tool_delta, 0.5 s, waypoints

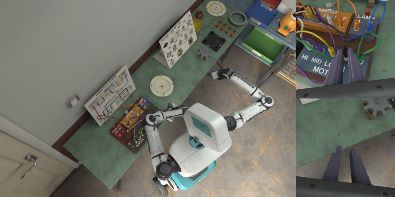R 562 1634 909, -18 86 47, 94 0 35, 20. L 144 1744 611, -68 70 19, 26 -1 97, 11. Base. Camera 1825, 4 92 39, 100 -5 0

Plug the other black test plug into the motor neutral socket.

R500500500 L494500506500500500489 B500500500
